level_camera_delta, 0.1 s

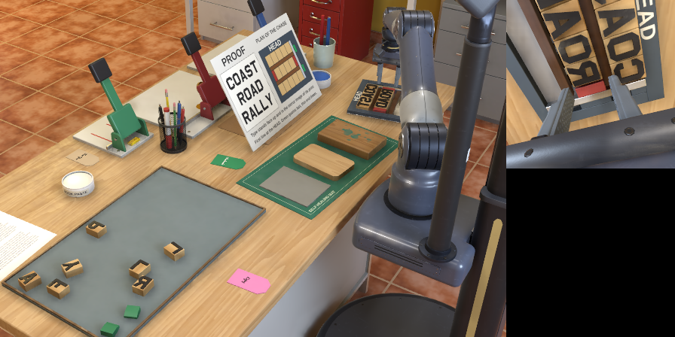R 450 1130 2137, 0 100 0, -93 0 37, 46. Base. Camera 1189, 0 57 82, 100 0 0

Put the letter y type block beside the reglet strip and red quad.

R472486465500512500500 B500500500
